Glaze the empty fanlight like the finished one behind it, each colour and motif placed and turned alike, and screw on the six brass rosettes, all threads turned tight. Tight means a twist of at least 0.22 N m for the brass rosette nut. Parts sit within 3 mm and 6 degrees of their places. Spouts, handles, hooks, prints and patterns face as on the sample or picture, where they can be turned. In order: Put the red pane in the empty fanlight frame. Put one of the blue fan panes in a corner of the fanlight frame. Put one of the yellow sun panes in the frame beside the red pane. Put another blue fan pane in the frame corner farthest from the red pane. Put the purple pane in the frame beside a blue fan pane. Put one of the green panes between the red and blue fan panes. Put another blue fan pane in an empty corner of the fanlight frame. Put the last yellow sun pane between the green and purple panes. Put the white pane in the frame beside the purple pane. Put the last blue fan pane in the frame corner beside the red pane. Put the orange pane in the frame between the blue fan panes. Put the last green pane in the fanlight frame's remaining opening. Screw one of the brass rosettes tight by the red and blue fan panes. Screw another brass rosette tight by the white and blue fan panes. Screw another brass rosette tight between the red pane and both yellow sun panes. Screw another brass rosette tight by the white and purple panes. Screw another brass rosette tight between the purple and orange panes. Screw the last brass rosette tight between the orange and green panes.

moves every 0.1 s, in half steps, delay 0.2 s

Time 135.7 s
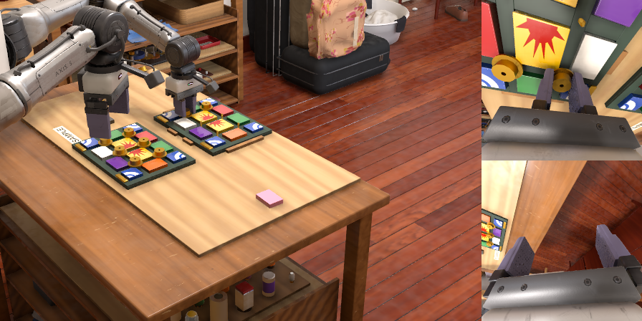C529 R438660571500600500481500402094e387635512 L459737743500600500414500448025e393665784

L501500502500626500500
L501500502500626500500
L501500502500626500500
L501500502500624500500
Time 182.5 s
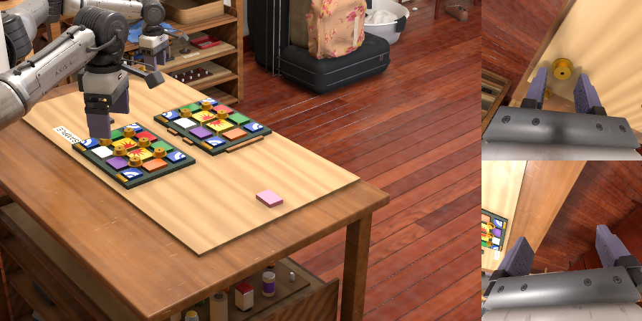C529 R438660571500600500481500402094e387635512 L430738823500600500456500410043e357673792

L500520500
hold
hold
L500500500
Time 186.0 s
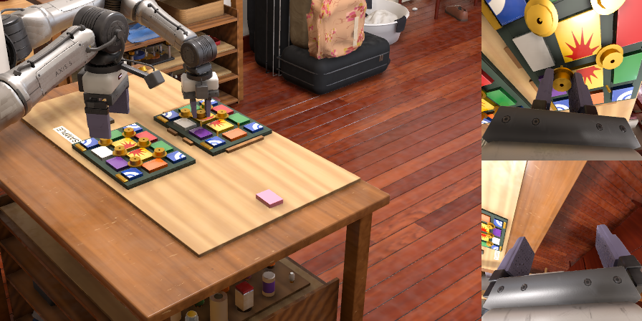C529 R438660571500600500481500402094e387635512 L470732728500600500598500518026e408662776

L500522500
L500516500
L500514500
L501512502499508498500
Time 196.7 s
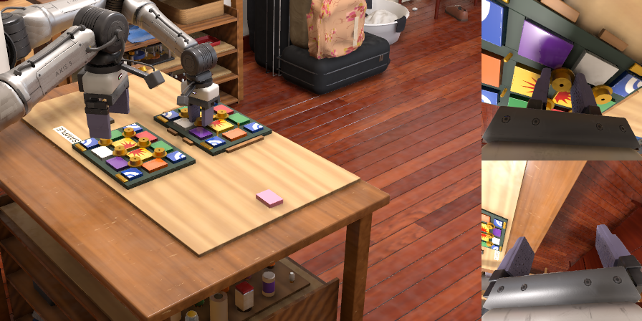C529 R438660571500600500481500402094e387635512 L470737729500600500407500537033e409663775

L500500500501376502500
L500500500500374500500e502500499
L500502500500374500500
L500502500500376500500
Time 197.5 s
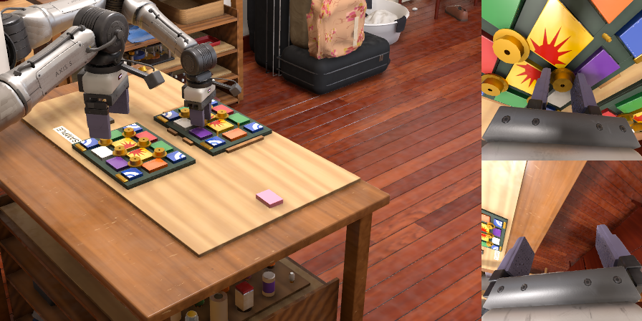C529 R438660571500600500481500402094e387636512 L470737729500600500485500401033e409663775

L500500500500376500500
L500500500500374500500e501494497
L500502500500374500500
L500500500500376500500
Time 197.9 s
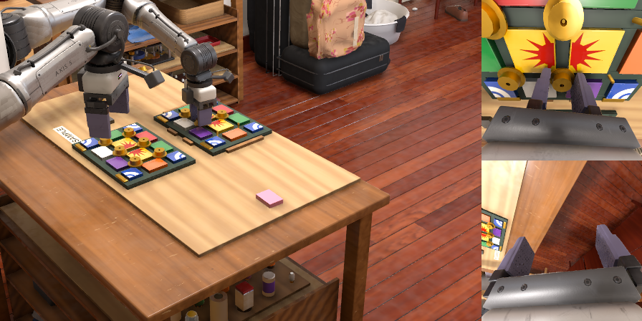C529 R438660571500600500481500402094e387635512 L470737729500600500568500427033e409663775

L500500500500378500500
L500500500500388500500e498500501
L500500500500404500483
L500498500500442500500
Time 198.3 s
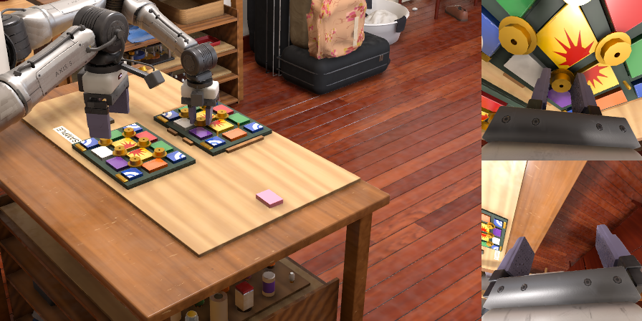C529 R438660571500600500481500402094e387635512 L470737729500600500600500504033e409664775

L500500500500478500500
hold
hold
hold
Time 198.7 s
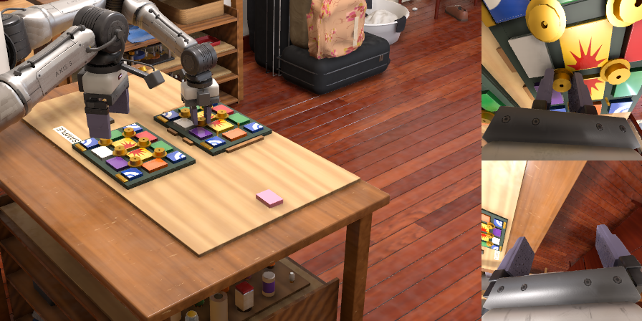C529 R438660571500600500481500402094e387635512 L470737729500600500596500529024e409664775

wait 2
L500500500500546500500
L500500500500592500500e501494497
L500500500500616500500
L500500500500620500500
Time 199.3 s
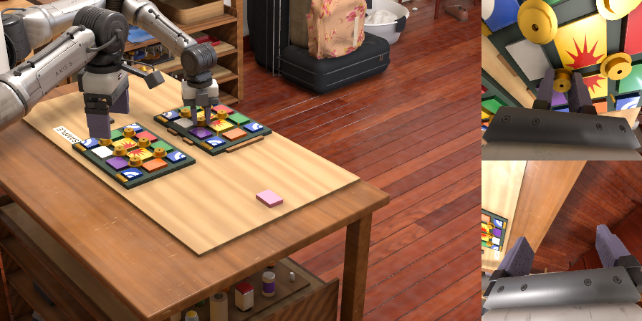C529 R438660571500600500481500402094e387636512 L470737729500600500599500488024e409663775

L500500500500624500500e500498500
L500500500500626500500
L500500500500626500500
L500500500500626500500e498500501
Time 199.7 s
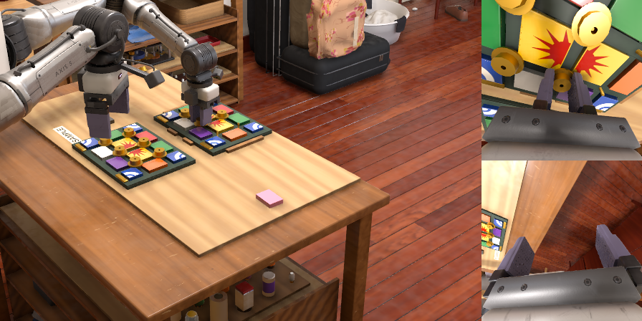C529 R438660571500600500481500402094e387635512 L470737729500600500562500422024e409663775

L498500501500624500500
L498500501500624500500
Re501500502 L498500501500626500500e500496500
L498500501500626500500
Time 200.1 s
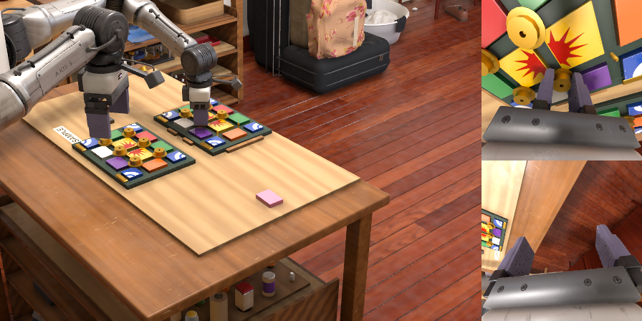C529 R438660571500600500481500402094e387635512 L471737728500600500478500402024e409664775

L498500501500626500500
L499500503500624500500e498500501
L499500503500624500500
L499500503501626502500
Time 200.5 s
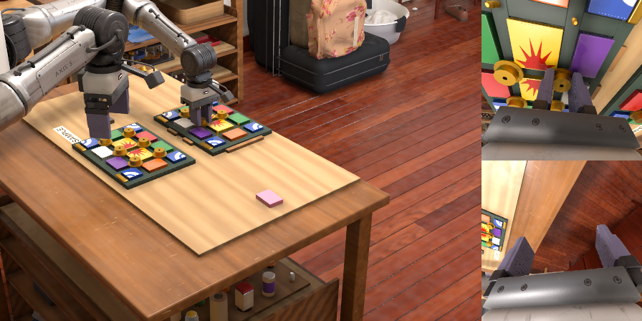C529 R438660571500600500481500402094e387635512 L470737728500600500410500457024e409663775

L499500503500626500500e501496497
L499500503500626500500
L499500503500626500500
L502500503500624500500
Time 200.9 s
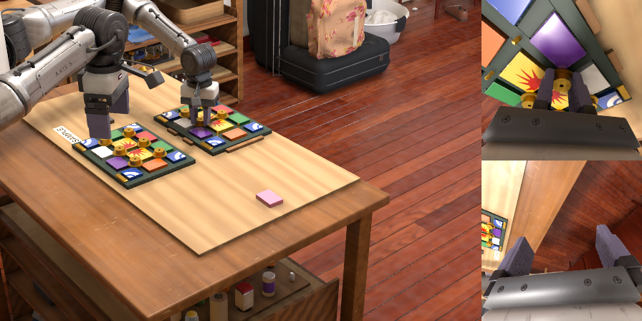C529 R438660571500600500481500402094e387636512 L470737728500600500410500544024e409663775

L502500503500624500500e500496500
L502500503500624500500
L501500502502612499500
L501500502500594500510
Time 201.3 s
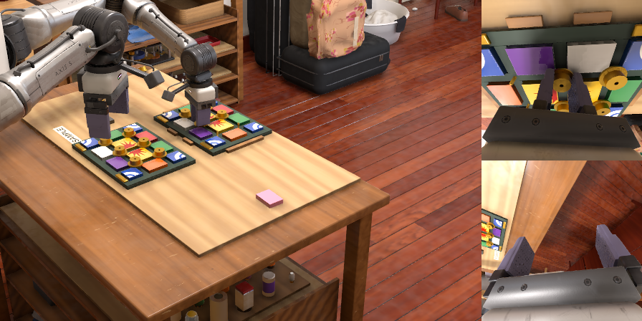C529 R438660571500600500481500402094e387635512 L470737728500600500488500599024e409663775

L501500502500558500509
hold
hold
L502500499500500500500
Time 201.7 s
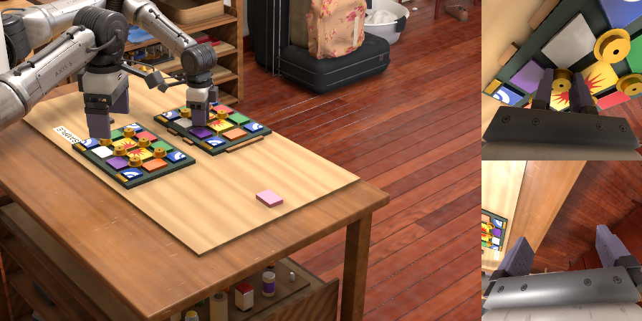C529 R438660571500600500481500402094e387635512 L470737729500600500522500597034e409663775

hold
hold
hold
hold
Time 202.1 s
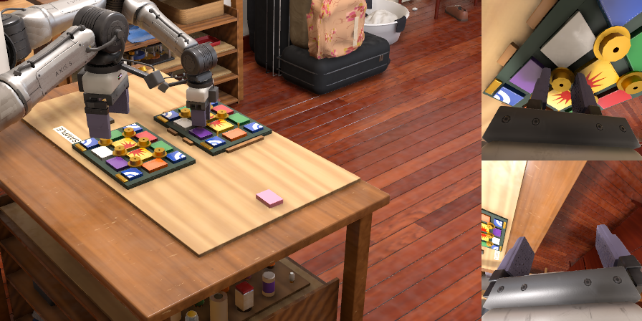C529 R438660571500600500481500402094e387635512 L470737728500600500522500597033e409663775

hold
L500500500500456500500e498494501
L500498500500412500500
L500498500500386500500
Re498500501 L498502501500380500500e500498500
L500500500500378500500
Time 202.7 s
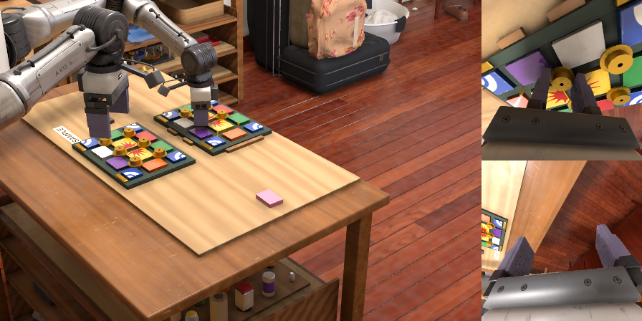C529 R438660571500600500481500402094e387635512 L470737728500600500472500596033e409663775

L500498500502378499500
L500500500500378500500
L500500500500378500500e500500500
Re504506500 L500500500500378500500
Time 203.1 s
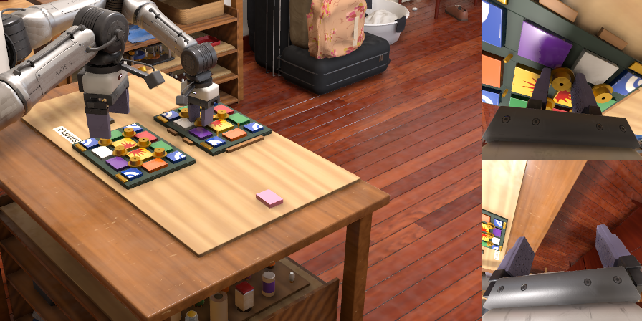C529 R438660571500600500481500402094e387635512 L470737729500600500408500540033e409663775

L500500500500378500500
Re502508499 L500502500500376500500e502498499
L500500500500376500500
L502498499500378500500
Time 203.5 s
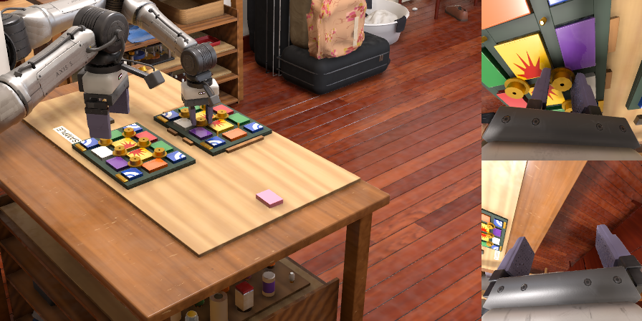C529 R438660571500600500481500402094e387636512 L470737729500600500411500454033e409663775

L500500500500378500500e498502501
L500502500500378500500
L500500500500378500500e500498500
L500500500500378500500
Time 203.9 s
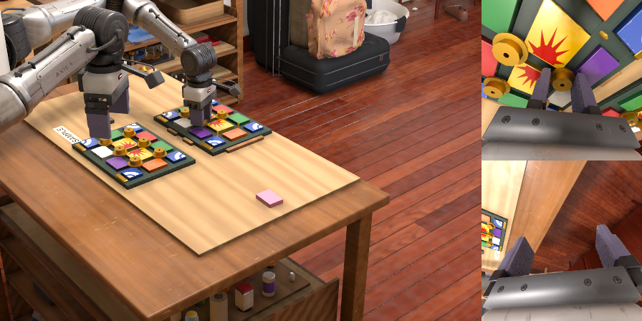C529 R438660571500600500481500402094e387636512 L470737728500600500478500402033e409663775

L500498500500376500500
L500500500500376500500e501498497
L500500500500380500500
L500500500500390500500
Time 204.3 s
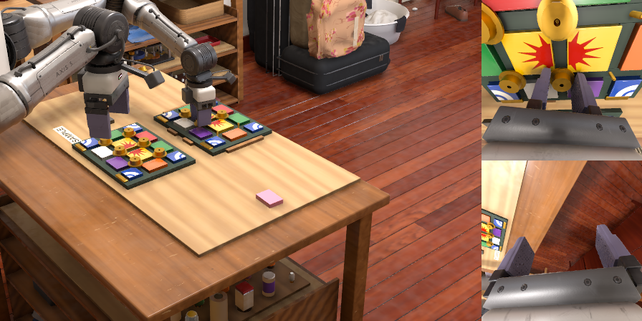C529 R438660571500600500481500402094e387636512 L470737729500600500562500422033e409663775

L498500501500406500483
L500500500500444500500
L500500500500478500500
hold
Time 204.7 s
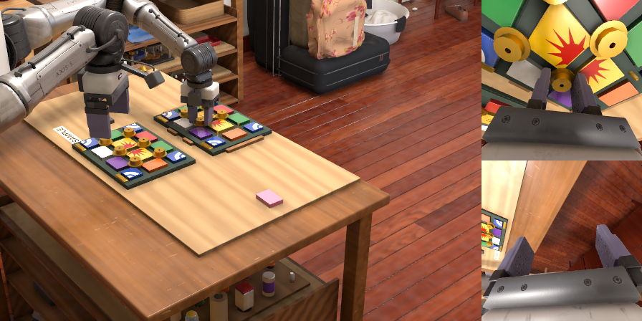C529 R438660571500600500481500402094e387636512 L470737729500600500597500475026e409664775

hold
hold
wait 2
L500500500500546500500e502494499
L500500500500592500500
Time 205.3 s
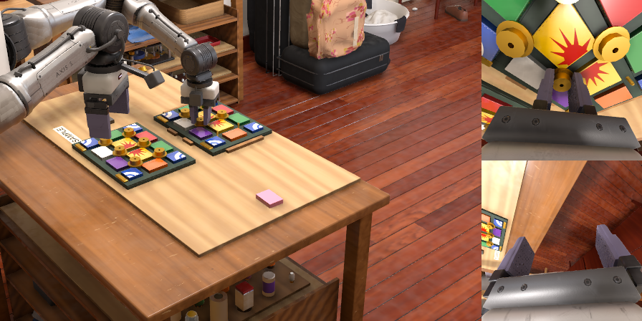C529 R438660571500600500481500402094e387636512 L470737729500600500597500476024e409664775

L500500500500616500500
L500500500500620500500e497498499
L500500500500622500500
L500500500500624500500
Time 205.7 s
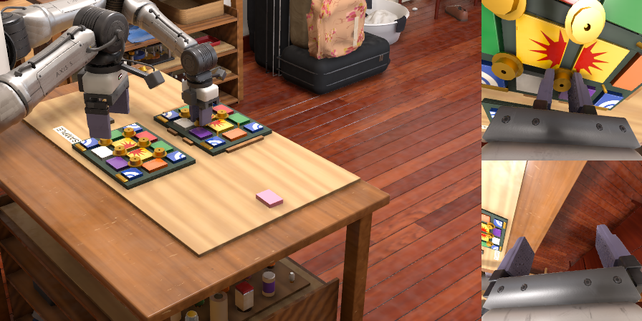C529 R438660571500600500481500402094e387636511 L470737728500600500546500411024e409663775

L498500501500624500500e497498499
L498500501500624500500
L498500501500624500500
Re501500502 L498500501500624500500e502496499
